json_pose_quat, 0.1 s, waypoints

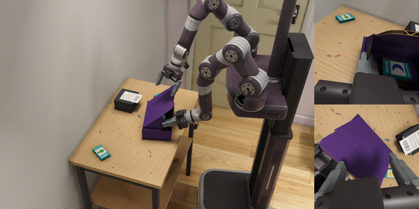R 453 -12 261, 32 16 -93, 81 -55 19, 94. L 444 102 117, 91 1 -41, 2 -100 1, 2. Base. Camera 318 1453 1403, 9 -76 -65, -99 -11 -1
{"right": {"position": [0.453, -0.012, 0.261], "rotation": [0.009, 0.862, 0.473, 0.183], "gripper": 0.094}, "left": {"position": [0.444, 0.102, 0.117], "rotation": [0.001, -0.841, -0.011, -0.542], "gripper": 0.002}, "base": [0.000, 0.000, 0.000]}

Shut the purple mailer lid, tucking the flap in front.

{"right": {"position": [0.449, -0.012, 0.243], "rotation": [0.009, 0.863, 0.471, 0.184]}, "left": {"position": [0.445, 0.102, 0.116], "rotation": [0.000, -0.842, -0.011, -0.540], "gripper": 0.000}}
